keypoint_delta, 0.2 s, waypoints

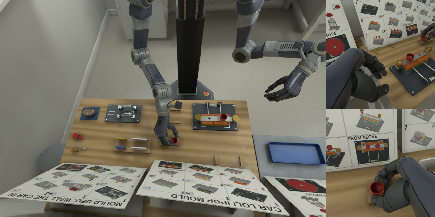R -29 787 242, 46 83 -33, -58 0 -81, 26, tips 15 26 125, 24 67 126, 6 66 126, -10 40 66, -21 40 60. L 395 675 403, -59 81 5, 28 15 95, 16, tips 15 -31 124, 23 -62 125, 7 -62 125, -10 -40 66, -21 -39 60. Base. Camera 1647, -9 88 46, 100 10 0

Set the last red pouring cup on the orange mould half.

R500500500490500486510500514t501515496i499495498m500496498r500500497l500500497 L500500500501501504498499496t500500500r500500500l499500500 B500500500
